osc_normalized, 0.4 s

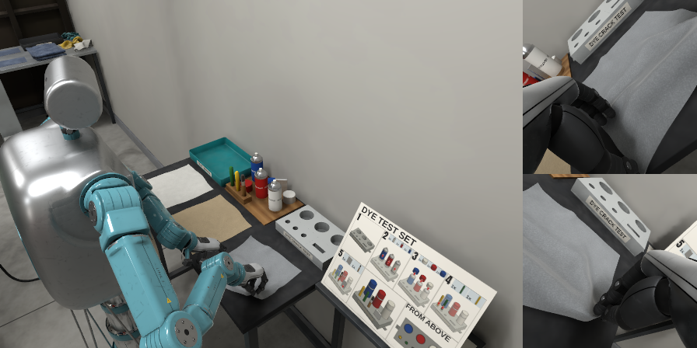R 325 -308 57, 2 0 -100, 100 3 2, 0, tips 9 45 123, 21 44 124, 4 58 124. L 295 -113 24, 2 0 -100, -100 0 -2, 60, tips 15 -9 125, 21 -84 126, 4 -84 125. Base. Camera -84 -980 1038, 47 67 -57, 80 -59 -4

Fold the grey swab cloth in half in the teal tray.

[0.003, -0.016, -0.007, 0.000, 0.000, 0.000, 1.00, 0.000, 0.000, 0.000, 0.000, 0.000, 0.000, 0.000, 0.000, 0.000, -0.001, -0.002, -0.066, 0.000, 0.000, 0.000, -0.24, 0.000, 0.000, 0.000, 0.000, 0.000, 0.000, 0.000, 0.000, 0.000, 0.000, 0.000, 0.000]
